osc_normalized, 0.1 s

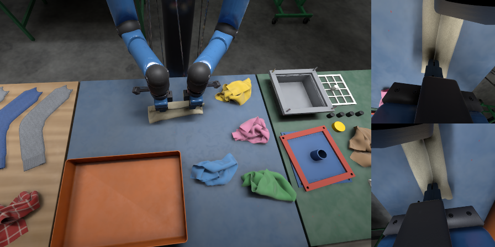R 390 -57 39, 0 0 -100, 99 14 0, 2. L 371 77 39, 0 0 -100, -99 -14 0, 2. Base. Camera 738 10 704, -39 5 -92, 0 100 6

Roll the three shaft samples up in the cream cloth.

[0.003, -0.001, -0.007, 0.000, 0.000, 0.000, 1.00, 0.014, 0.000, -0.006, 0.000, 0.000, 0.000, 0.88, 0.000, 0.000, 0.000]
